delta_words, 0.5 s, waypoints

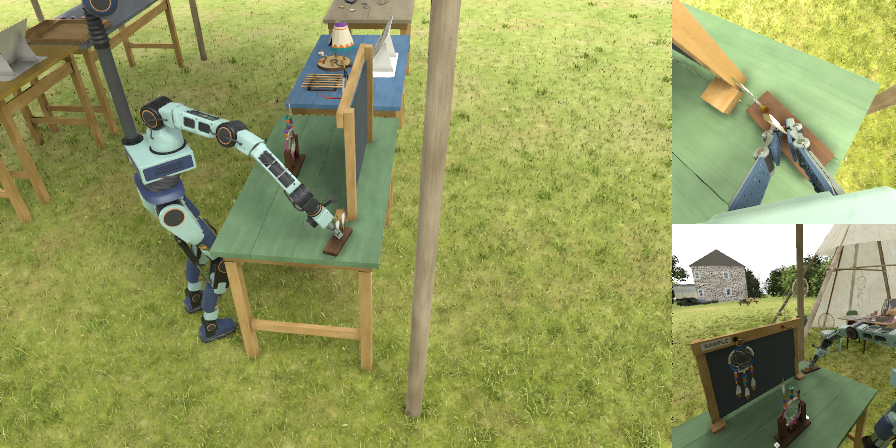R -58 1309 1602, 41 87 29, 59 0 -81, 11. Base. Camera 1360, -3 62 78, 100 5 0

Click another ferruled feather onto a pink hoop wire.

R left 10 up 40 away 30 tipaway 0 close 11 B500500500
